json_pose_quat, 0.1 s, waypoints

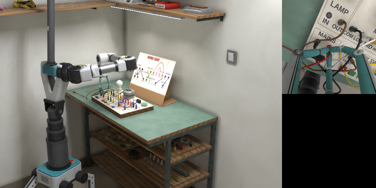R 439 -108 891, 0 0 -100, -38 -93 -1, 2, tips 0 -6 199, 7 4 199, -6 4 199. Base. Camera -1764 -2046 1935, 77 54 -34, 58 -82 0
{"arm": {"position": [0.439, -0.108, 0.891], "rotation": [0.003, -0.981, 0.193, -0.001], "gripper": 0.002, "thumb": [0.000, -0.006, 0.199], "index": [0.007, 0.004, 0.199], "middle": [-0.006, 0.004, 0.199]}, "base": [0.000, 0.000, 0.000]}

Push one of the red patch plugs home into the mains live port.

{"arm": {"position": [0.439, -0.111, 0.878], "rotation": [0.000, -0.981, 0.193, 0.000], "gripper": 0.000, "thumb": [0.000, 0.004, 0.197], "index": [-0.003, -0.002, 0.195], "middle": [0.006, -0.003, 0.195]}}
